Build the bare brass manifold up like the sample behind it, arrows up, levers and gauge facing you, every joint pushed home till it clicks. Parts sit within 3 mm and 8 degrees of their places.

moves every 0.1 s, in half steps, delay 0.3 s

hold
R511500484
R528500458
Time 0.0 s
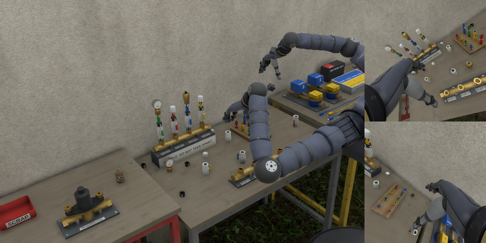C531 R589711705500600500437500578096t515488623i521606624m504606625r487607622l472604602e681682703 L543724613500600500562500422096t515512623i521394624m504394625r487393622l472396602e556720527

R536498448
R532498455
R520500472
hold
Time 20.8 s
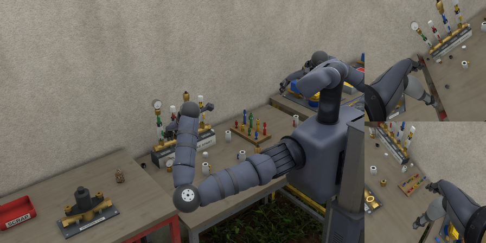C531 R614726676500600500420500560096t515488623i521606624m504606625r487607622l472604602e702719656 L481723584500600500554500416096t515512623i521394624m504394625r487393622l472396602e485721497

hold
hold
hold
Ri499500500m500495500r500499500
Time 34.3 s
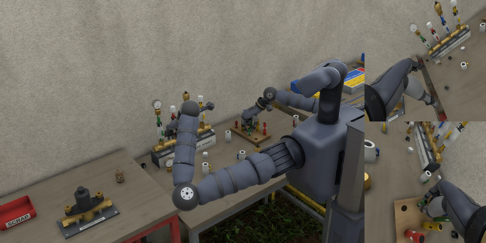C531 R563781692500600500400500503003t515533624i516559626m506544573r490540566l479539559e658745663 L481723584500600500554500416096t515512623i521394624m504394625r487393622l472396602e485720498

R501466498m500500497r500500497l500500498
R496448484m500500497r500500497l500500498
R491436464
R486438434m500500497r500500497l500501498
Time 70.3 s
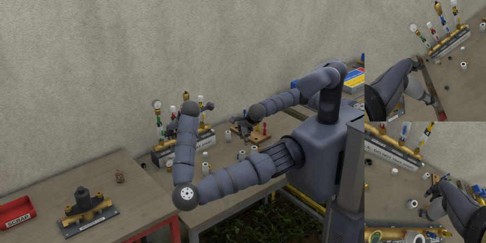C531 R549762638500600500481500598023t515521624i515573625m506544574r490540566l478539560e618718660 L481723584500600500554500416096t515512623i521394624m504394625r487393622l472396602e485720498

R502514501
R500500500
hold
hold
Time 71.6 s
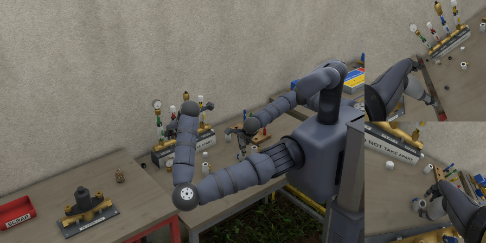C531 R548778640500600500486500599019t515523624i515570625m506544574r490540566l478539560e617719660 L481723584500600500554500416096t515512623i521394624m504394625r487393622l472396602e485721498

Rt500505500i500495500
Rt500501500i500498500
Rt501505498i501495498m500500499r500500499l501500499
Rt501510497i502491497m500500497r500500497l501500497
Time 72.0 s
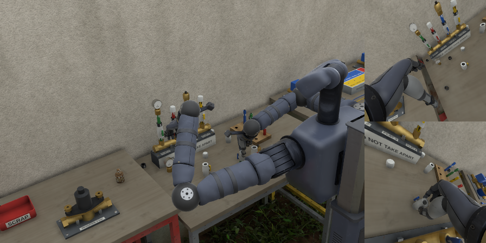C531 R548779640500600500486500599013t515527625i515566626m506544574r490540566l478539560e617720659 L481723584500600500554500416096t515512623i521394624m504394625r487393622l472396602e485721498

Rt501512497i502489497
Rm500500497r500500497
R500496500t501512497i501489497m500500497r500500497l501501497
R500484500500498500500i501488497m500500497
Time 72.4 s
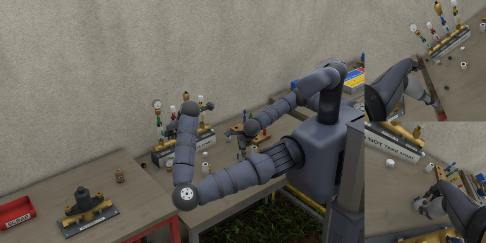C531 R548779640500600500486500599011t515528624i516565625m507544572r490540564l479539558e617720659 L481723584500600500554500416096t515512623i521394624m504394625r487393622l472396602e485721498

R501472498500492500500m500500497r500500497
R502464499500476500500t501512497m500500497r500500497l500500498e516468511
R502462501500460500500m500500497l500500498
R504460499500450500500m500500497r500501497l500500498
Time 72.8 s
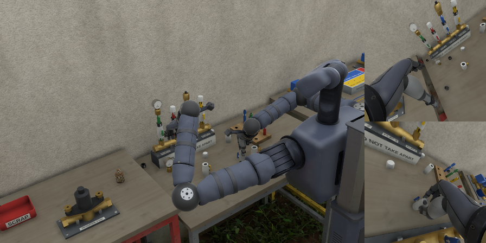C531 R548776640500600500484500599011t515529624i515565625m507544568r490540561l479540555e618719660 L481723584500600500554500416096t515512623i521394624m504394625r487393622l472396602e485721498

R507458498500444500500
R507460498500442500500m500501498l500501499
R507462498499442502500e557470518
R509464496499442502500m500501498r499501499l500501499
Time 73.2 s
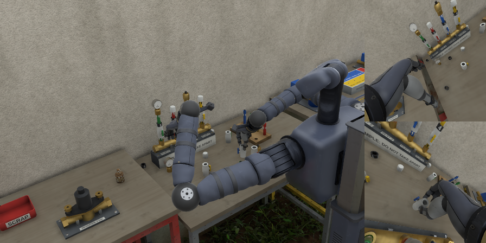C531 R548768640500600500451500587011t515529624i515565625m507544565r491541558l479540552e626711664 L481723584500600500554500416096t515512623i521394624m504394625r487393622l472396602e485720498

R512464495500440500500
R512466493500440500500 L500498500
R514468494499442502500r500502499l500501499
R516470494499442502500e554486507
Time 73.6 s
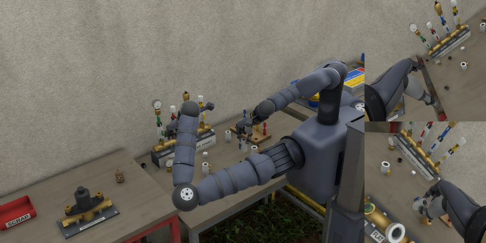C531 R550760639500600500419500558011t515529624i515565625m507545563r490542557l479541551e639706668 L481723584500600500554500416096t515512623i521394624m504394625r487393622l472396602e485721498

R516472494499440502500e549482503
R519474493500440500500e541492503 Le501498498
R521474491500442500500e535500502
R522474490499442502500 Le501494496
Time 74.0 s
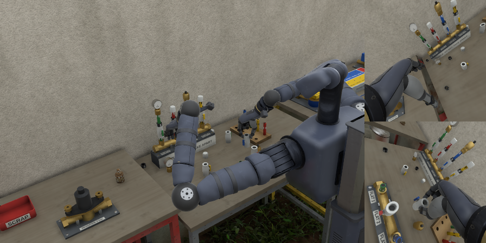C531 R553754637499600500402499518011t515529624i515565625m507545562r490543556l478542551e650703669 L481723584500600500554500416096t515512623i521394624m504394625r487393622l472396602e485721498

R524478488499440502500
R527480487500440500500
R529484487500440500500
R531488486500440500500
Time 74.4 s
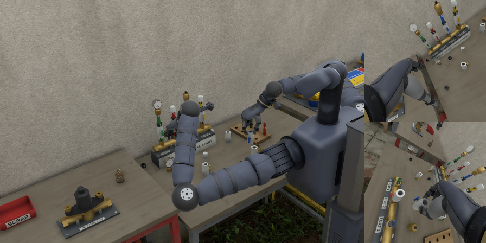C531 R558748635498600499403498474011t515529624i515565625m507545562r490543556l478542551e656704670 L481723584500600500554500416096t515512623i521394624m504394625r487393622l472396602e485720498

R533492485500440500500
R537498481500442500500
R537506481500442500500
R527514487500450500500
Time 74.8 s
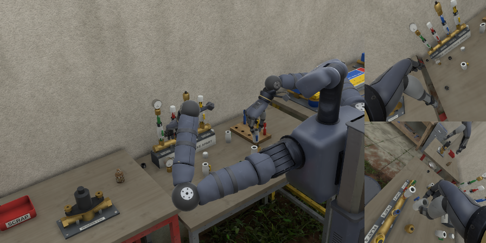C531 R565746632499600499424498436011t515529624i515565625m507545562r490543556l478542551e657708670 L481723584500600500554500416096t515512623i521394624m504394625r487393622l472396602e485720498

R517520492500462500500e485512500
R507514496500478500500
R502504499
hold
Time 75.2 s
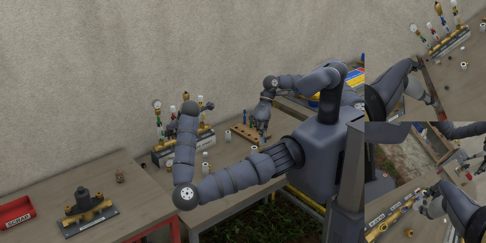C531 R571748629499600498451498413011t515529624i515565625m507545562r490543556l478542551e655713670 L481723584500600500554500416096t515512623i521394624m504394625r487393622l472396602e485721498

hold
R514508502500498500500
R524516503498496499500
R529518502498496499500
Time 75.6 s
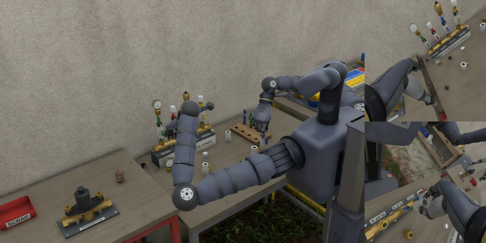C531 R571749629499600498455498411011t515529624i515565625m507545562r490543556l478542551e655713670 L481723584500600500554500416096t515512623i521394624m504394625r487393622l472396602e485721498

R523514500499496498500
R512516501
R504518501500498500500
R500518500
